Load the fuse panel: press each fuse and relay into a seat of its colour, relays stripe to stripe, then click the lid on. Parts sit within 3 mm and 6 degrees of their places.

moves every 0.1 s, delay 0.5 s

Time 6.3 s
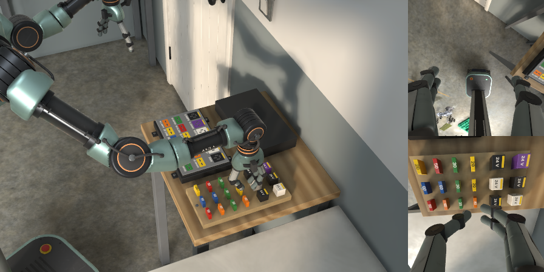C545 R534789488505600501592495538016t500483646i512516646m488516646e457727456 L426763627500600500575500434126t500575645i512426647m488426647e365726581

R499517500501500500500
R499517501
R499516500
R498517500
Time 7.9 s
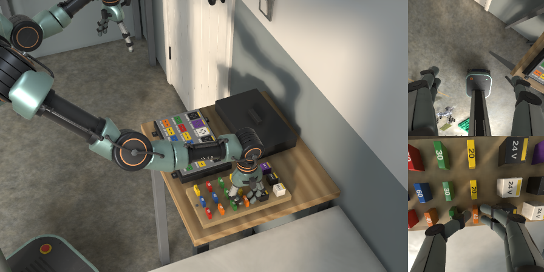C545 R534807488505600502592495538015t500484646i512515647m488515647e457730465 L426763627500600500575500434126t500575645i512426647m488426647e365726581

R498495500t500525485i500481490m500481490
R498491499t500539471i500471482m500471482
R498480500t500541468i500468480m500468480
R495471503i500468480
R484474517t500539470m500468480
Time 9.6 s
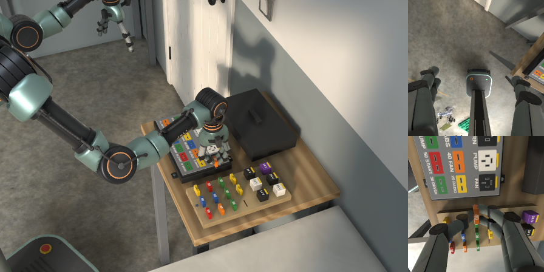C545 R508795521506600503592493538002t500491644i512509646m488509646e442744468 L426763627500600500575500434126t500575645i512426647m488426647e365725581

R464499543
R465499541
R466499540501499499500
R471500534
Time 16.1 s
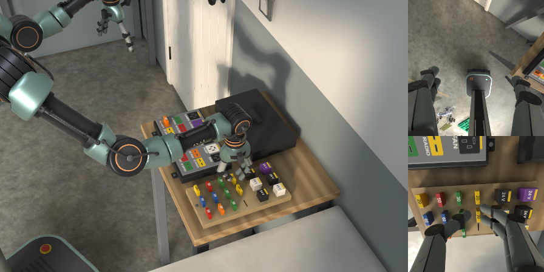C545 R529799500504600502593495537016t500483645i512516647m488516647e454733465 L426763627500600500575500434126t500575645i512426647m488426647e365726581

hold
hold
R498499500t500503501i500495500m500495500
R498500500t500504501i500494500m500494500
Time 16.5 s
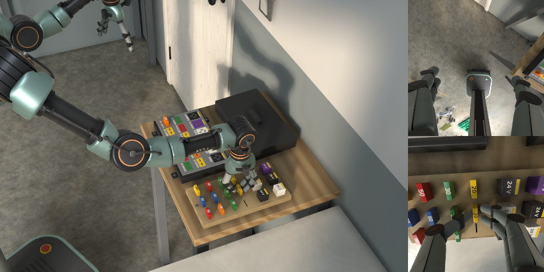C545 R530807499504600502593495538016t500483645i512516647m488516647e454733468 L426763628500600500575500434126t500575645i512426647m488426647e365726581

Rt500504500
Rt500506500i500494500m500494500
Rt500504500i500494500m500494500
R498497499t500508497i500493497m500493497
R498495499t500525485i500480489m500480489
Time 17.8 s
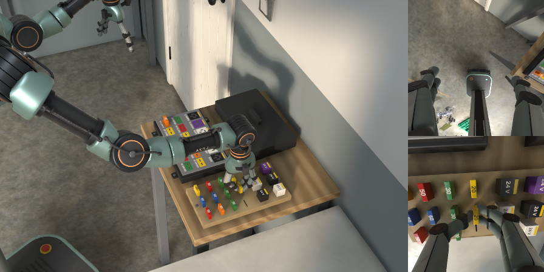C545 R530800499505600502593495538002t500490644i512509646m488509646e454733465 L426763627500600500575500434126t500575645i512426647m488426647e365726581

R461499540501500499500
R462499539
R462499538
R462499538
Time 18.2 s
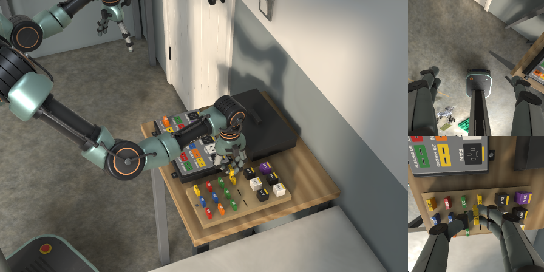C545 R517793512506600502592493537002t500490644i512509646m488509646e449738464 L426763627500600500575500434126t500575645i512426647m488426647e365726581

R462498540500499499500
R462498540
R461499540501500499500
R463499538
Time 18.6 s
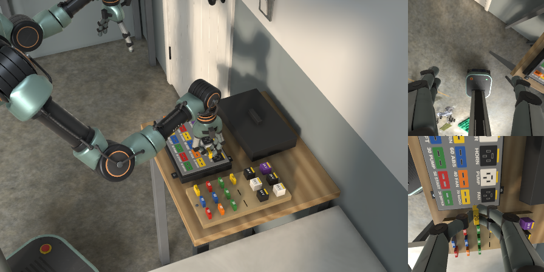C545 R503793527507600503592492537002t500490644i512509646m488509646e440746472 L426763628500600500575500434126t500575645i512426647m488426647e365725581

R466500534
R472503528
R479508521
R488511511500500499500
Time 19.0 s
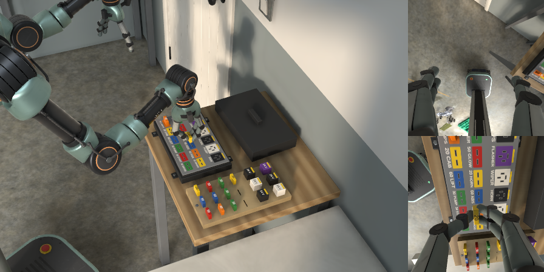C545 R485793546508600504592491538002t500490644i512509646m488509646e428752487 L426763628500600500575500434126t500575645i512426647m488426647e365725581

R496512503
R499508499
hold
R499499499t500539470i500465477m500465477
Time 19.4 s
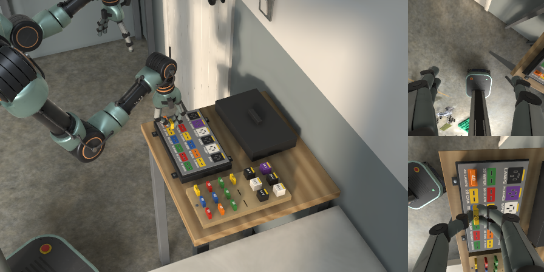C545 R474794558509600504592491538002t500490644i512509646m488509646e417754498 L426763628500600500575500434126t500575645i512426647m488426647e365725580

hold
hold
R501500500
R503501501500499501500
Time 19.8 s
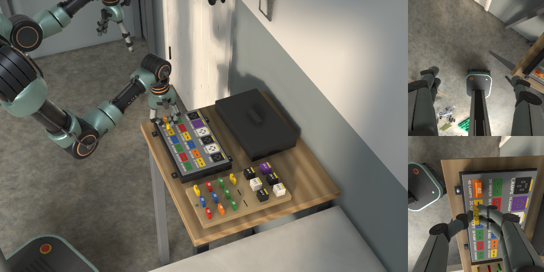C545 R472798560509599503592490538002t500490644i512509646m488509646e415754498 L426763628500600500575500434126t500575645i512426647m488426647e365725581

R504502502
R504502502
R503502501
R501503500
R499504499
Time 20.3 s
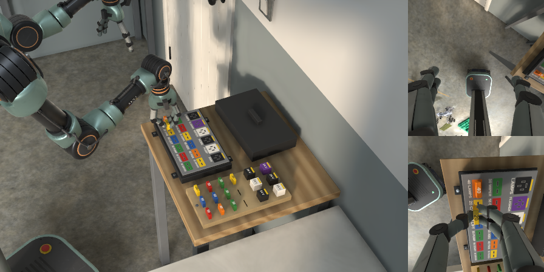C545 R473799560509600504592491538002t500490644i512509646m488509646e416754499 L426763628500600500575500434126t500575645i512426647m488426647e365725581

R499505499
R499505499
R499504500
R498505500
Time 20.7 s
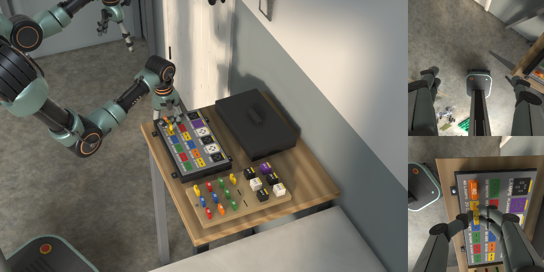C545 R475800561508600504592491538002t500490644i512509646m488509646e417753499 L426763628500600500575500434126t500575645i512426647m488426647e365725581

R498506500
R498506499
R498508499
R498509499500499501500
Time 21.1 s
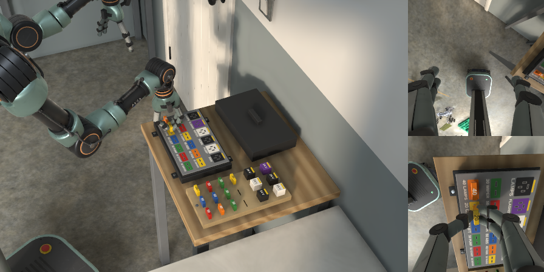C545 R475802561508600504592491538002t500490644i512509646m488509646e417753499 L426763627500600500575500434126t500575645i512426647m488426647e365725581

R498510499
R498509499
R498510499
hold
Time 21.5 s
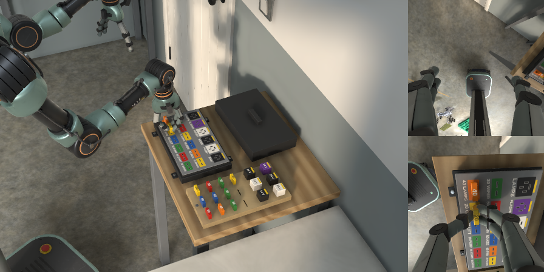C545 R475803561509600504592490538001t500490644i512509646m488509646e417753499 L426763627500600500575500434126t500575645i512426647m488426647e365725581

hold
hold
R498506499t500522487i500481491m500481491
R499502500t500501500i500499500m500499500
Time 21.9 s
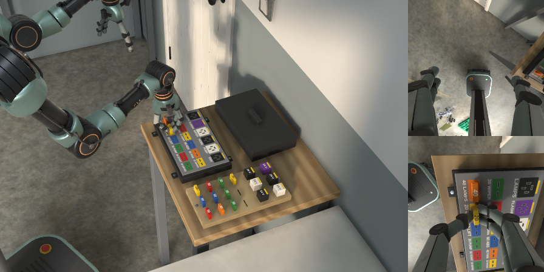C545 R475804561509600504592490539001t500490644i512509646m488509646e417753499 L426763627500600500575500434126t500575645i512426647m488426647e365725581

R499501500t500499500i500501500m500501500
R499499500t500498500i500503500m500503500
R498496500t500498500i500504500m500504500
R499492499t500497500
R501483497
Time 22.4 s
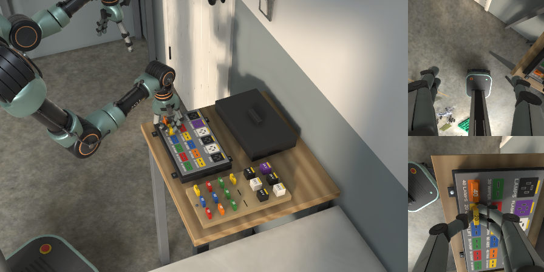C545 R475804561509600504592490539002t500489644i512509647m488509646e417753499 L426763627500600500575500434126t500575645i512426647m488426647e365725581

R505478493i500503500m500503500
R517484481
R530493468500501501500
R537499461t500499501
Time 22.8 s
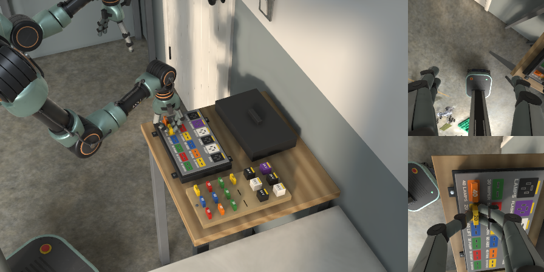C545 R475803561508600504592491539010t500486645i512513647m488513647e417753499 L426763628500600500575500434126t500575645i512426647m488426647e365725581

R538499460
R536499461499500501500
R536499462
R537498462
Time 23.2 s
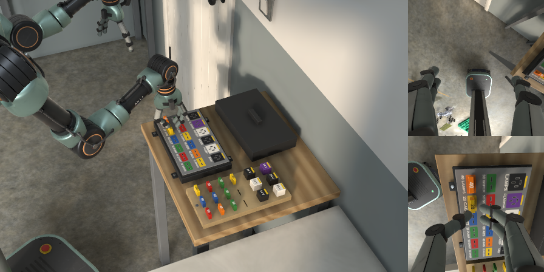C545 R480797555508600504592491539014t500484645i512515647m488515647e425753493 L426763628500600500575500434126t500575645i512426647m488426647e365725581

R536498462
R537498461500500500500
R536499461
R535500462500501501500
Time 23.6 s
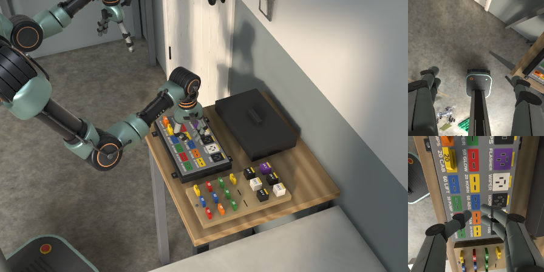C545 R497797538506600503592493538015t500483646i512516647m488516647e438748480 L426763627500600500575500434126t500575645i512426647m488426647e365725581

R531503467
R520512477499500500500
R510520488
R502520496
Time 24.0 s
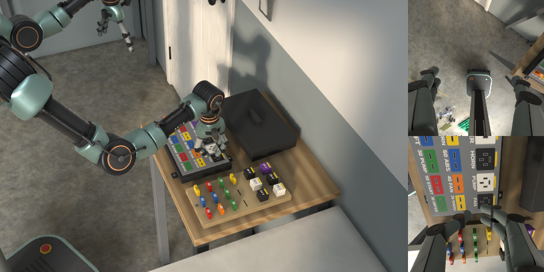C545 R513797522506600503592494538015t500483646i512516647m488516647e447740471 L426763627500600500575500434126t500575645i512426647m488426647e365725581

R499514499
R498506500
R498501500
hold
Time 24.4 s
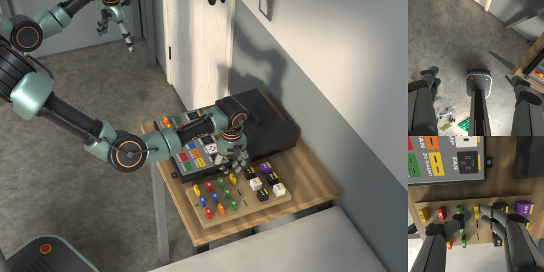C545 R525801510504600502592495538015t500483646i512516647m488516647e452736471 L426763627500600500575500434126t500575645i512426647m488426647e365726581

hold
R498499500t500505500i500495500m500496500
Rt500506500m500495500
Rt500506500i500494500m500495500
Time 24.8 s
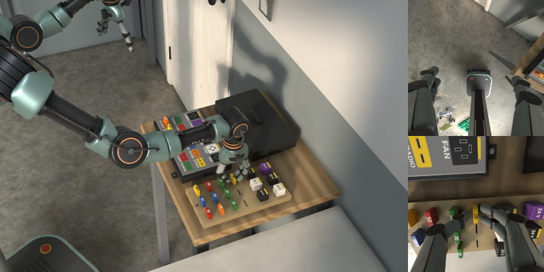C545 R526807509504600502592495538015t500483646i512516647m488516647e452736473 L426763628500600500575500434126t500575645i512426647m488426647e365726581

Rt500506500i500494500m500495500
Rt500502499i500499499m500499499
Rt500518491i500486494m500486494
R499496500t500533478i500474485m500474486
R499491500t500541466i500465478m500466478
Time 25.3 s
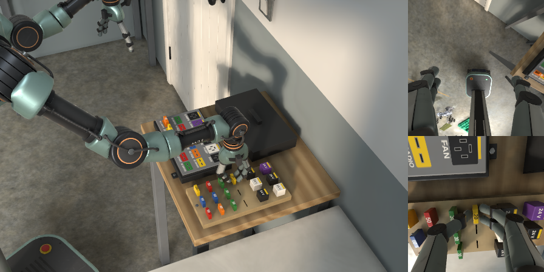C545 R526807509504600502592495538008t500487646i512512647m488512647e452736473 L426763627500600500575500434126t500575645i512426647m488426647e365726581

R498481500t500540468
R496472502m500466479
R487470512500500499500i500465478
R477473524
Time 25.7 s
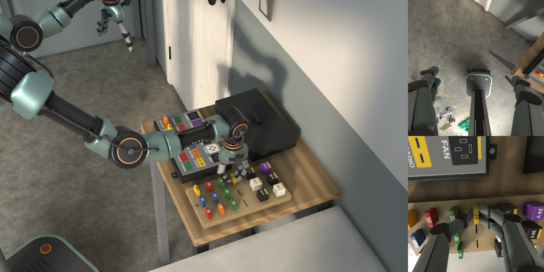C545 R526806509504600502592495538003t500490645i512510647m488510646e452736473 L426763627500600500575500434126t500575645i512426647m488426647e365726581

R468483534501500499500
R465492539
R463498541
R464498540500500499500
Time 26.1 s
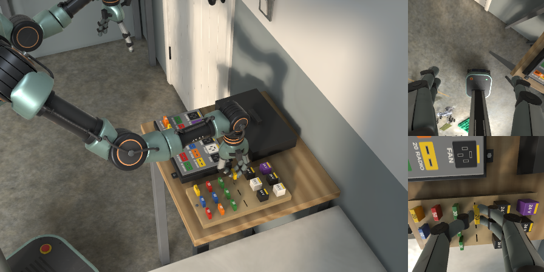C545 R524797511505600502592494538002t500491644i512510646m488510646e452736469 L426763627500600500575500434126t500575645i512426647m488426647e365726581

R464499539
R464499539501500499500
R465499538
R467499535
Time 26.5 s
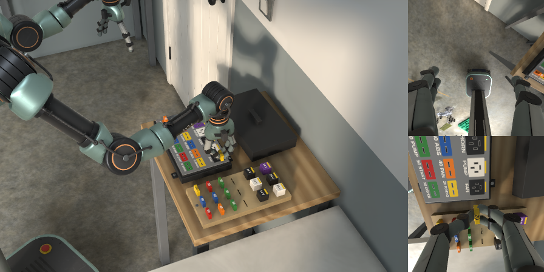C545 R512793525506600503592493538002t500491644i512510646m488510646e445743475 L426763627500600500575500434126t500575645i512426647m488426647e365725581

R473503529500500499500
R480508522
R489511511
R495511503501500500500t500538470m500466478
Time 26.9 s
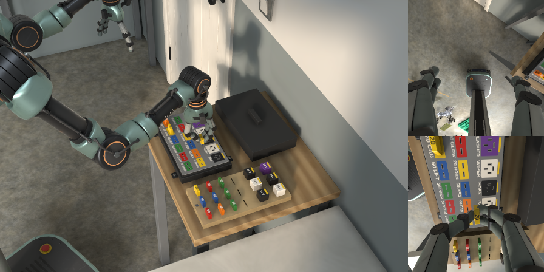C545 R497793542508600504592491538002t500491644i512510646m488510646e435749486 L426763627500600500575500434126t500575645i512426647m488426647e365725581

R498507499
hold
hold
R499499500
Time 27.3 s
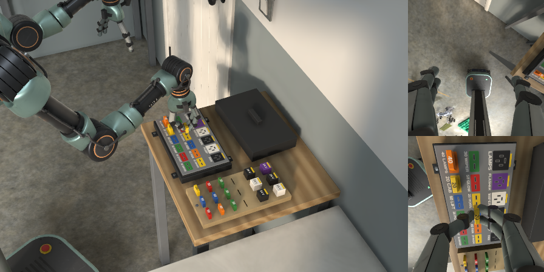C545 R487795554509600503592491538002t500491644i512510646m488510646e427751494 L426763628500600500575500434126t500575645i512426647m488426647e365725580

hold
R501500500
R503502501
R503502501500499500500
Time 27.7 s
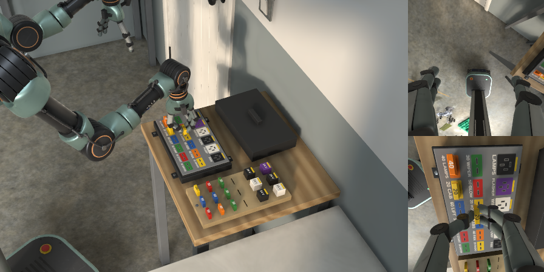C545 R486798554509600504592490538002t500491644i512510646m488510646e427751494 L426763627500600500575500434126t500575645i512426647m488426647e365726580

R503502501
R502503501
R501504501
R499504500
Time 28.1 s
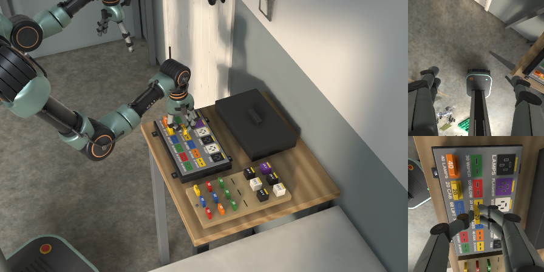C545 R487798554509600504592491538002t500491644i512510646m488510646e427751494 L426763628500600500575500434126t500575645i512426647m488426647e365725581

R498504499
R499505499
R499505499
R498506499
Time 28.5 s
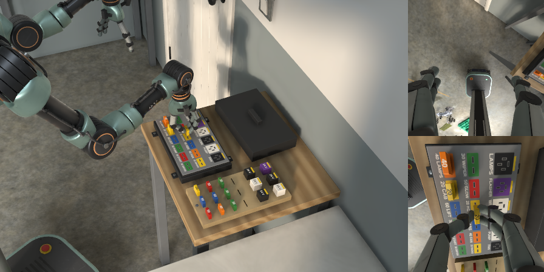C545 R489801555508600504592491538002t500491644i512510646m488510646e428750495 L426763628500600500575500434126t500575645i512426647m488426647e365725581

R498508499
R499509499t500537471i500464477m500465478
R498509498
R498511498
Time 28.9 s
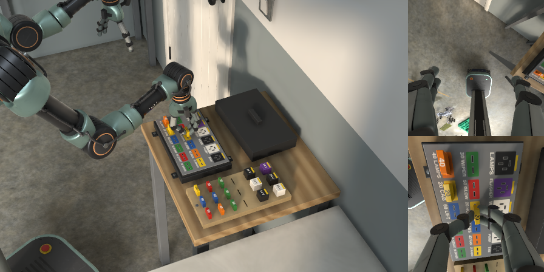C545 R488802555509600504592490538002t500492644i512510646m488510646e428750495 L426763627500600500575500434126t500575645i512426647m488426647e365725581

R498512498
R498513498t500538470i500466479m500466480
R498515498
hold
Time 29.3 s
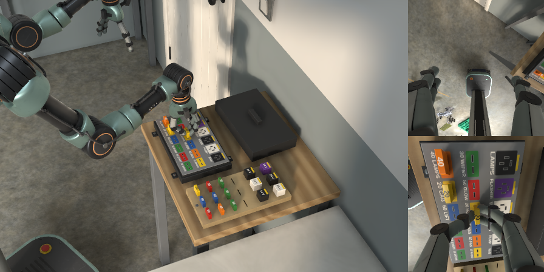C545 R488803555509599505592490538001t500492644i512510646m488510646e428750495 L426763627500600500575500434126t500575645i512426647m488426647e365725581

hold
R499507498t500536474i500469482m500469482
R499503499t500518491i500485494m500485494
R499501499t500499500i500500501m500500501
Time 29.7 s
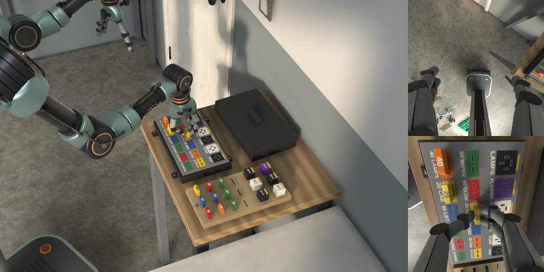C545 R488804555510599505592489538001t500492644i512510646m488510646e428750495 L426763627500600500575500434126t500575645i512426647m488426647e365725581

R499499499t500498500i500501500m500501500
R499497499t500498500i500503500m500503500
R499493499t500498499i500503499m500503499
R500484497
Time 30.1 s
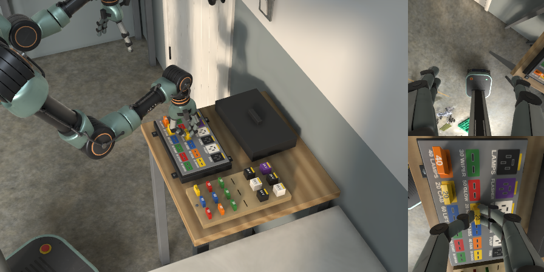C545 R488804555509599505592490538002t500492644i512510646m488510646e428750495 L426763627500600500575500434126t500575645i512426647m488426647e365725581

R502477492
R510483477i500502500m500501500
R518494462499500501500t500498501m500501500
R522499454t500497501
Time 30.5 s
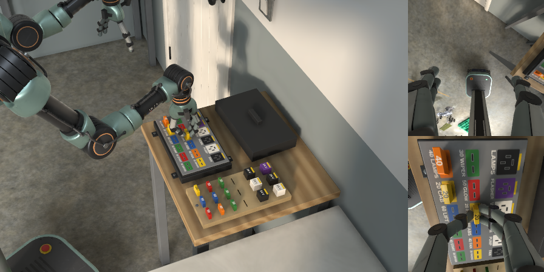C545 R489803555508600504592491538008t500488645i512513647m488513647e428750495 L426763628500600500575500434126t500575645i512426647m488426647e365726581

R523500454
R523499453t500498501m500501500
R522498454500500501500m500501501
R522498454t500499501
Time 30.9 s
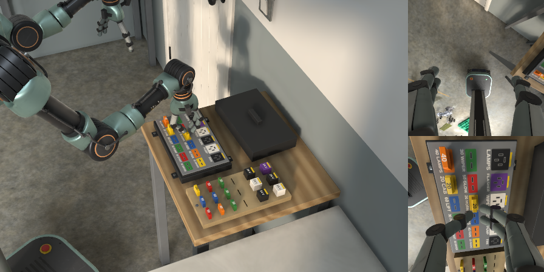C545 R493797546508600503592491538011t500487644i512515646m488514646e433750487 L426763628500600500575500434126t500575645i512426647m488426647e365726580

R522499454
R522500453499501501500
R523499454
R522499454
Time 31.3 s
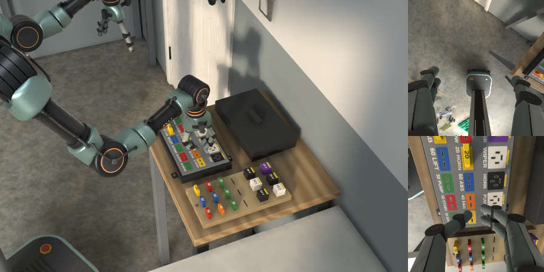C545 R504797526507600503592492539015t500484645i512516646m488515646e441746470 L426763627500600500575500434126t500575645i512426647m488426647e365725581

R522499454
R520500457
R518503461500500501500
R511513475
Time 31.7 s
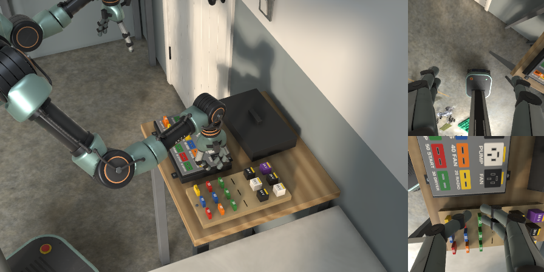C545 R514797506506600503592494538015t500483646i512516646m488516647e447738456 L426763627500600500575500434126t500575645i512426647m488426647e365725581

R505520488499500500500
R500519497
R498513500
R498506500
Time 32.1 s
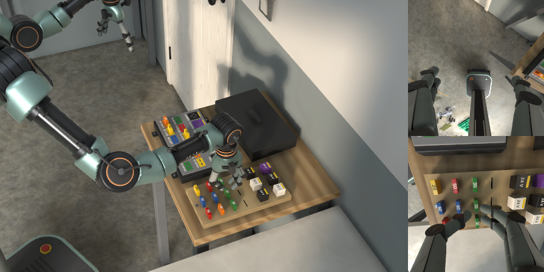C545 R523797489505600503592494538015t500483646i512516646m488516647e451730447 L426763627500600500575500434126t500575645i512426647m488426647e365725581

hold
hold
hold
R499499500t500504500i500496500m500495500
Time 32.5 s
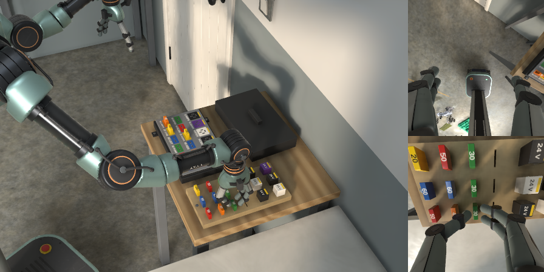C545 R525806484504600502592495538015t500483646i512516646m488516647e451732451 L426763628500600500575500434126t500575645i512426647m488426647e365725581

R499500500t500505500m500494500
Rt500505500i500496500
Rt500505500i500495500m500494500
Rt500501500m500497500
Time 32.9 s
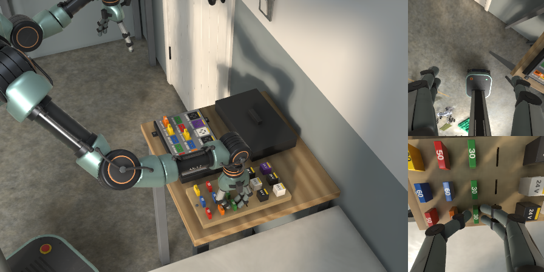C545 R525807484505600502592495538015t500483646i512516646m488516647e450733451 L426763627500600500575500434126t500575645i512426647m488426647e365725581

R498497499t500501499i500499500m500498499
R498495499t500518491i500488494m500486493
R499491500t500534478i500476486m500474485
R498481500t500542467i500467479m500466478
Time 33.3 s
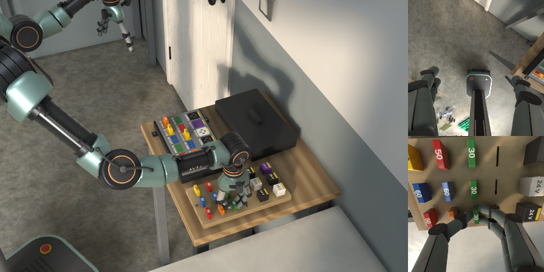C545 R525807484505600502592495538006t500488646i512511647m488511648e451733451 L426763627500600500575500434126t500575645i512426647m488426647e365725581

R496472502t500540468
R488470513t500539469
R477473527501500499500m500466478
R469483536t500538470
R466492540
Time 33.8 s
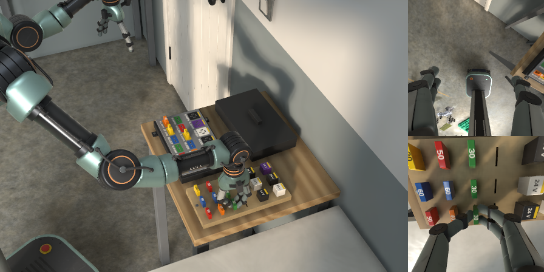C545 R525804484505600502592495538002t500490645i512510646m488509646e451731449 L426763627500600500575500434126t500575645i512426647m488426647e365725581

R466498541500500499500
R465499543
R465499542
R466498541501500500500
